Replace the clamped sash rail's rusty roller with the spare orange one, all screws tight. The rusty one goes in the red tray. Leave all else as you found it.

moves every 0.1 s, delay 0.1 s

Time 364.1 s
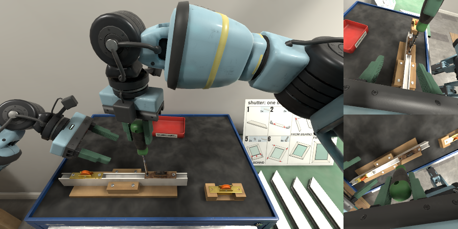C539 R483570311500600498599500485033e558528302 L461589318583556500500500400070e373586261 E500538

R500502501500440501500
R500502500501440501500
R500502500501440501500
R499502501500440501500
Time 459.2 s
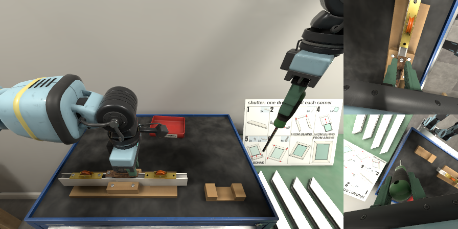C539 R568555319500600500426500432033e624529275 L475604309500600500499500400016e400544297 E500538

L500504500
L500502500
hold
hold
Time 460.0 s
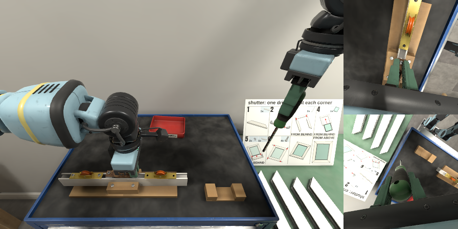C539 R568555319500600500426500432033e624529275 L475606309500600500499500400008e400544296 E500538

hold
hold
L500496500
L500492500
L500488500
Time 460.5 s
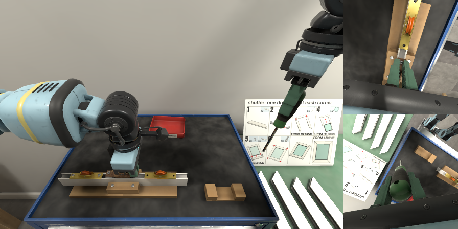C539 R568555319500600500426500432033e624529275 L475605309500600500499500400007e400544296 E500538

L500486500
L501483500
L505481500
L518486500
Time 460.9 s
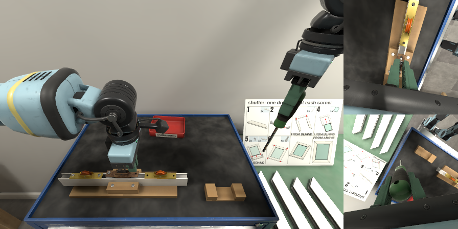C539 R568555319500600500426500432033e624529275 L475598309500600500499500400007e400541296 E500538

L533494500
L540498500
L541500499
L540501499e537497510
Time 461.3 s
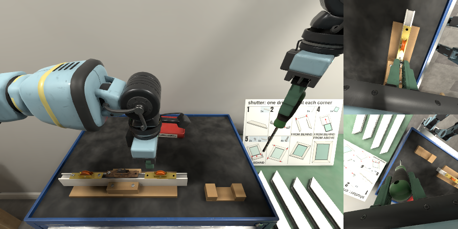C539 R568555319500600500426500432033e624529275 L489595309499600500499500400007e411539301 E500538

L537503500e536498508
L525510500e523503505
L511517500
L502516501
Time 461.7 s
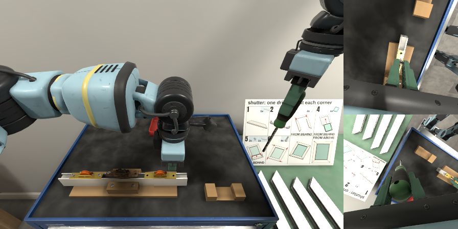C539 R568555319500600500426500432033e624529275 L502598309499600500499500400007e426539304 E500538

L499513501
L499507500
hold
hold
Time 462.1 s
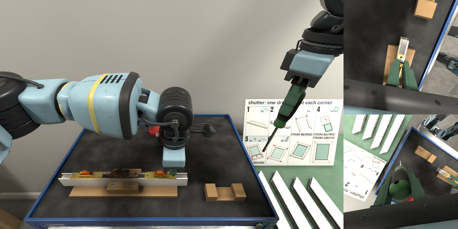C539 R568555319500600500426500432033e624529275 L502603309500600500499500400007e427542305 E500538

hold
L500502500
L499504500
L500506500
L500506500
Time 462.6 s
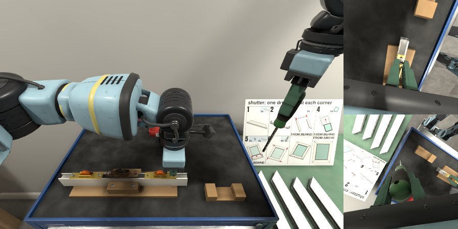C539 R568555319500600500426500432033e624529275 L502604309499600500499500400007e427542305 E500538

L500507500
L500506500
L500504500
hold
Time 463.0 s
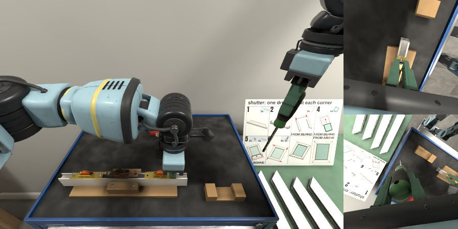C539 R568555319500600500426500432033e624529275 L502607309499600501499501400008e427544305 E500538

hold
L500500499500500499512
hold
hold
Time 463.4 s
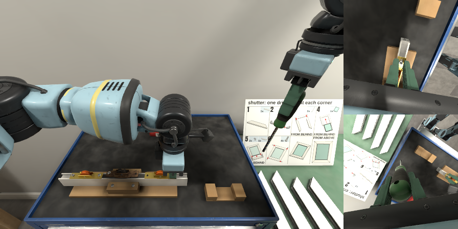C539 R568555319500600500426500432033e624529275 L502607309500600500499500400017e426544305 E500538

hold
L500496500500500500506
L500489500
L495483500
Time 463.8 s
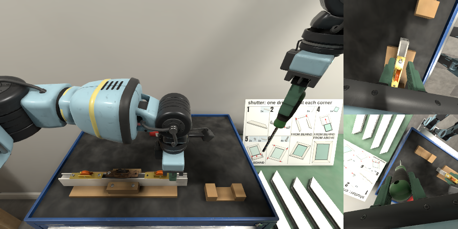C539 R568555319500600500426500432033e624529275 L502605309500600500499500400025e426544305 E500538

L487481500
L475485500
L461493501
L454498501
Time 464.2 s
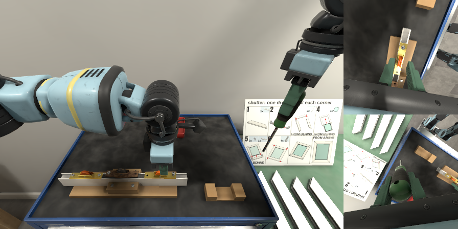C539 R568555319500600500426500432033e624529275 L494599309500600501499501400025e420540303 E500538

L452500500
L452500500499500501500
L453500500e459499478
L453500500
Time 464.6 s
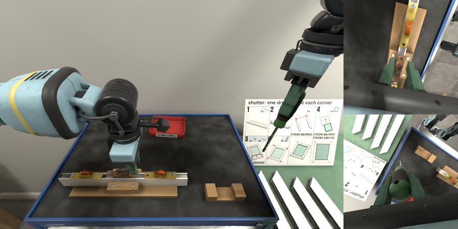C539 R568555319500600500426500432033e624529275 L473598309500600500499500400025e400541296 E500538

L453500500
L463503500
L481507500
L494508500
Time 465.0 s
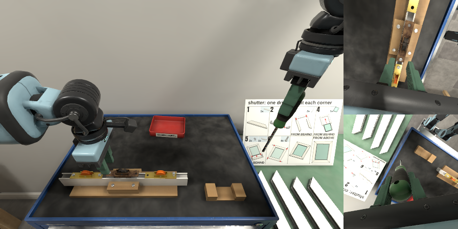C539 R568555319500600500426500432033e624529275 L456599310501600500499500400025e384542286 E500538

hold
hold
hold
hold
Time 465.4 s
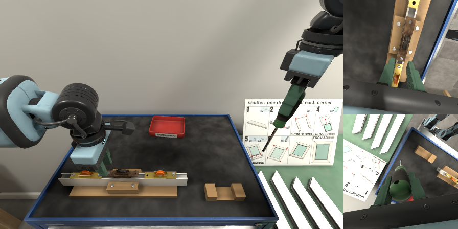C539 R568555319500600500426500432033e624529275 L455601310500600500499500400025e383544285 E500538

L500507501500500500490
L500513501
L500513500
L500508499
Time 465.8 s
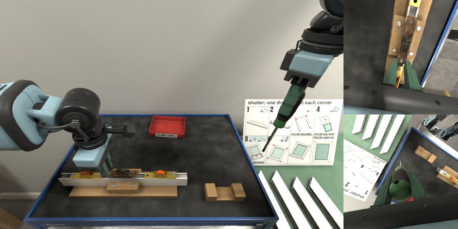C539 R568555319500600500426500432033e624529275 L455604310500600500499500400015e383545285 E500538

L500504499
hold
hold
L500500501500500500484
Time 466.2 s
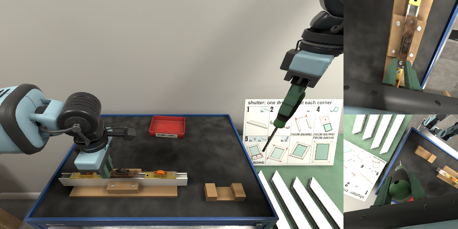C539 R568555319500600500426500432033e624529275 L455606310500600500499500400015e383546285 E500538

hold
hold
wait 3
L500496499
L500492499
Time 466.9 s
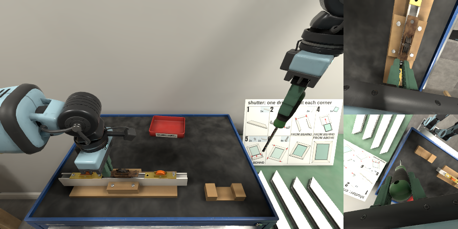C539 R568555319500600500426500432033e624529275 L455606310500600500499500400007e383546285 E500538

L500488500
L500486500
L501482500
L505481500e505488503
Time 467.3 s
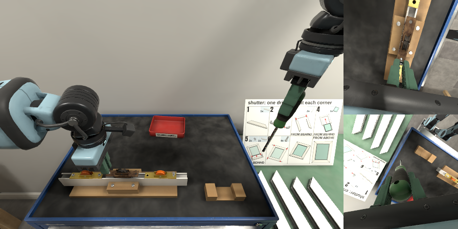C539 R568555319500600500426500432033e624529275 L455601310500600500499500400007e383544285 E500538

L519487500e515488512
L532494500e526492520
L540498500
L542499500
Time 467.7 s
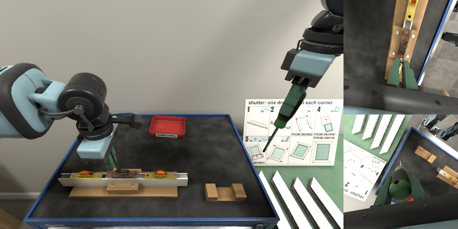C539 R568555319500600500426500432033e624529275 L463595309500600500499500400007e389539289 E500538

L541501499
L537503500
L525511500
L510517500
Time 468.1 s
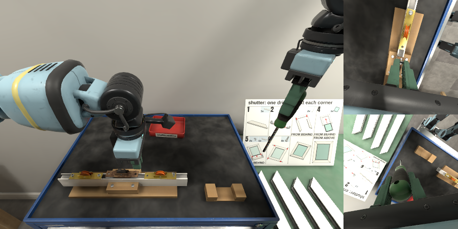C539 R568555319500600500426500432033e624529275 L480595309499600500499500400007e405539298 E500538

L502516500
L500512500
L500507500
hold
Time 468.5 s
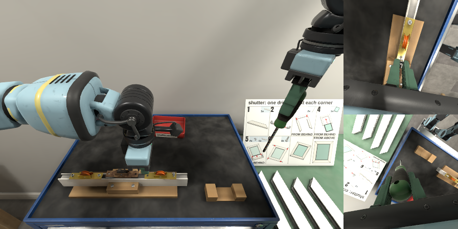C539 R568555319500600500426500432033e624529275 L483602309500600500499500400007e408542300 E500538

hold
hold
L499501500
L498502500
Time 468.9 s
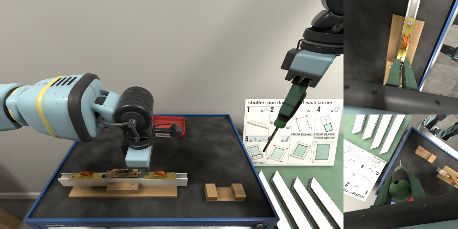C539 R568555319500600500426500432033e624529275 L483603309500600500499500400007e408543300 E500538

hold
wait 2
L500501500
L500502500
L500504500
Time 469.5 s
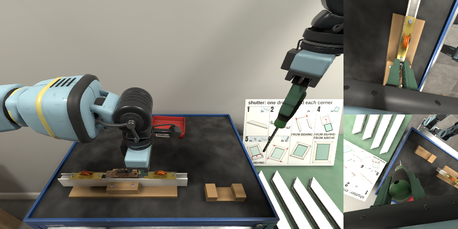C539 R568555319500600500426500432033e624529275 L482603309500600500499500400007e407543300 E500538

L500506500
L500507500
L500506501
hold
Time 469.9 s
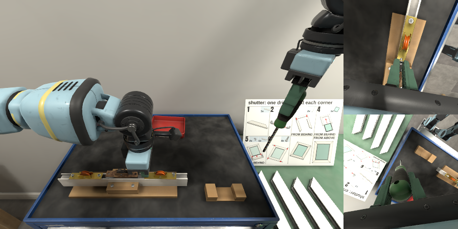C539 R568555319500600500426500432033e624529275 L482606309500600500499500400007e407544300 E500538

L500501500
L500500501501500500500
hold
L500500501500500500513
hold
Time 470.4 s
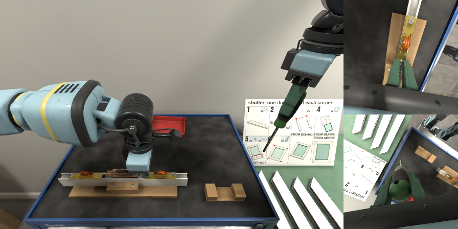C539 R568555319500600500426500432033e624529275 L483606309500600500499500400008e407545300 E500538

hold
hold
L500499499501500500520
L500492499e500492499
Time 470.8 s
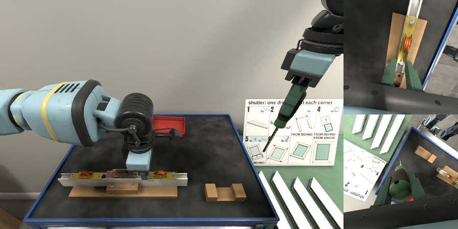C539 R568555319500600500426500432033e624529275 L483606309500600500499500400020e407545300 E500538

L499484500500500499500e497488497
L496480500500500494500
L491482500500500489500
L487488500500500485500
